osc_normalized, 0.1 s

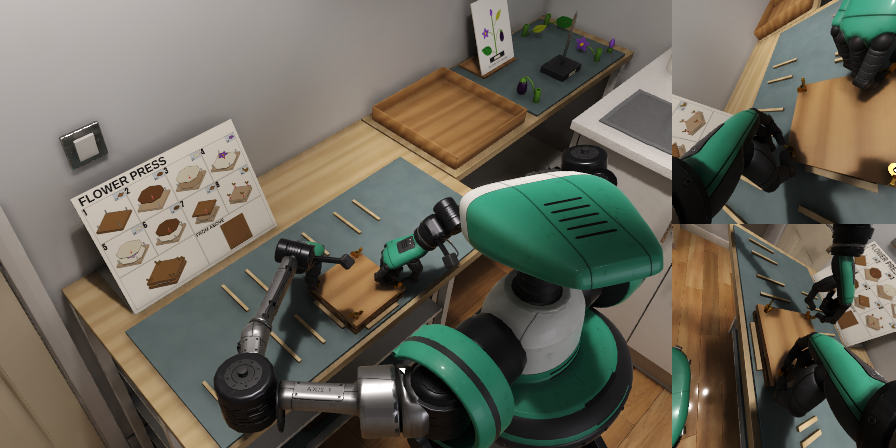R 374 -66 50, -1 0 -100, 61 79 0, 7, tips 18 31 107, 18 64 108, 6 43 74, -10 40 66, -21 39 60. L 505 69 62, -2 1 -100, -61 79 2, 2, tips 18 -34 104, 19 -59 106, 6 -43 73, -10 -40 65, -22 -39 58. Base. Camera -199 653 1173, 52 -48 -71, -68 -73 0

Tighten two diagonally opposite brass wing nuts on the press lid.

[0.000, 0.000, 0.000, 0.004, 0.000, -0.271, 0.87, 0.000, 0.000, 0.000, 0.000, 0.000, 0.000, 0.000, 0.000, 0.000, 0.000, 0.000, 0.000, 0.000, 0.000, 0.000, -0.002, 0.000, 0.004, 0.007, -0.001, 0.277, 0.86, 0.000, 0.000, 0.000, 0.000, 0.000, 0.000, 0.000, 0.000, 0.000, 0.000, 0.000, 0.000, 0.000, 0.000, 0.000, 0.000, 0.000, 0.000]
